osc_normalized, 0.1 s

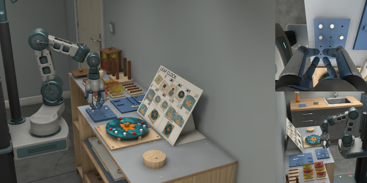R 352 90 67, 0 -1 -100, 72 -70 0, 21, tips 0 -20 157, 20 0 157, 0 20 158, -20 0 158. Base. Camera -140 -1639 871, 37 85 -38, 92 -39 0

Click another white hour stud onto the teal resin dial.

[-0.003, 0.093, -0.031, 0.000, 0.000, 0.000, 0.74, 0.000, 0.000, 0.000, 0.000, 0.000, 0.000, 0.000, 0.000, 0.000, 0.000, 0.000, 0.000, 0.000, 0.000, 0.000]
